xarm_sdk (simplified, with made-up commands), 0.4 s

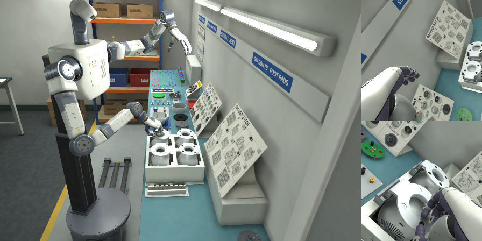R 436 8 162, 3 2 -100, 87 48 4, 4, tips 18 32 107, 18 60 108, 7 43 72, -10 41 64, -21 40 58. L 470 343 572, 0 0 -100, -93 38 0, 96, tips 15 21 118, 21 -114 119, 4 -115 121, -13 -115 117, -28 -113 96. Base. Camera 858 -1173 929, -20 86 -47, 97 24 4
right.set_servo_cartesian([436.2, 8.0, 161.9, 177.9, -0.1, 119.0])
right.set_gripper_position(39)
right.move_thumb(17.6, 32.3, 106.6)
right.move_index(18.0, 60.3, 108.2)
right.move_middle(6.8, 43.0, 72.3)
right.move_ring(-9.5, 41.0, 64.1)
right.move_little(-21.3, 39.5, 57.6)
left.set_servo_cartesian([470.4, 343.0, 571.9, 180.0, -0.3, -112.0])
left.set_gripper_position(850)
left.move_thumb(15.0, 20.8, 117.9)
left.move_index(21.2, -114.5, 118.7)
left.move_middle(4.2, -115.1, 120.7)
left.move_ring(-12.7, -115.3, 116.6)
left.move_little(-28.0, -112.8, 96.2)
base.move(0.0, 0.0, 0.0)

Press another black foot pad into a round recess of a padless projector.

right.set_servo_cartesian([432.1, 5.0, 170.2, 179.3, -0.3, 119.0])
right.set_gripper_position(34)
right.move_thumb(17.6, 32.6, 106.5)
right.move_index(17.6, 60.6, 108.1)
right.move_middle(5.8, 43.0, 73.7)
right.move_ring(-9.5, 40.0, 65.4)
right.move_little(-21.3, 39.5, 59.2)
left.move_thumb(15.1, 20.9, 117.9)
left.move_index(21.3, -115.2, 118.1)
left.move_middle(4.3, -116.0, 119.9)
left.move_ring(-12.6, -114.6, 117.0)
left.move_little(-28.0, -112.8, 96.3)
base.move(0.0, -0.1, 0.0)
